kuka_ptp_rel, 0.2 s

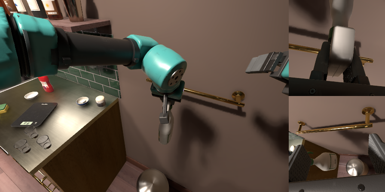R joints -35 -34 133 -66 50 -100, 329 -323 464, 88 -9 -47, -26 -91 -32, 94. L joints -42 18 102 149 -46 -149, 443 -110 314, 48 -24 -84, 43 90 -1, 24. Camera 57 -4 607, 81 -3 -59, -4 -100 0

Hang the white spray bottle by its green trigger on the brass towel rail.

L: PTP_REL {A1 -1.81, A2 2.68, A3 -2.39, A4 1.68, A5 0.31, A6 -3.40}
L: GRIP(17.9)
